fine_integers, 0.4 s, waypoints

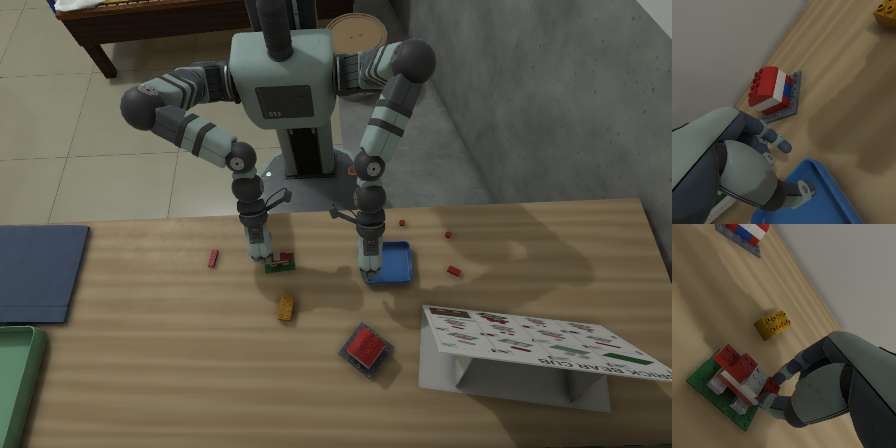R 536 -45 57, 4 0 -100, 100 8 4, 5, tips 13 26 104, 13 50 105, 6 37 56, -9 35 50. L 581 195 63, 5 0 -100, -100 0 -5, 21, tips 12 -15 104, 13 -62 105, 5 -36 62, -8 -34 55. Base. Camera 911 158 1037, -42 -3 -91, 2 100 -4
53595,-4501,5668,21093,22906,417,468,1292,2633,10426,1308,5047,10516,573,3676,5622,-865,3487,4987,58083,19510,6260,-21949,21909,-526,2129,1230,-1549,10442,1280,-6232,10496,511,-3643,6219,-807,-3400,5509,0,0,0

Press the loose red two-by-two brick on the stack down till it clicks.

53604,-4500,5502,21094,22903,430,0,1313,3193,10266,1402,4385,10315,563,3666,5676,-862,3490,4978,58093,19511,6264,-21947,21907,-525,2131,1226,-1546,10437,1245,-6126,10490,530,-3671,6150,-804,-3393,5490,16,-12,0
